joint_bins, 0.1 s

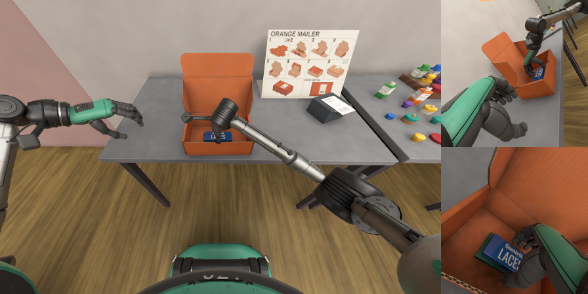R joints 53 15 -57 96 14 -87 56, 550 8 814, 0 0 -100, 100 1 0, 61, tips 15 8 124, 21 85 126, 4 85 125, -12 85 122, -28 88 109. L joints 14 41 16 107 94 -80 -51, 479 283 921, 22 -36 -90, -47 78 -43, 52, tips 15 -13 124, 21 -80 125, 4 -80 125, -12 -81 122, -27 -83 110. Torso joints 213. Base. Head 0 43. Camera 151 0 1254, 61 0 -79, 0 -100 0

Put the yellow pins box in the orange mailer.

131 127 130 131 130 122 127 163 128 128 128 128 128 128 128 128 128 128 128 128 128 128 128 128 128 127 128 128 128 128 139 128 128 128 128 128 128 128 128 128 128 128 128 128 128 128 128 128 128 128 128 128
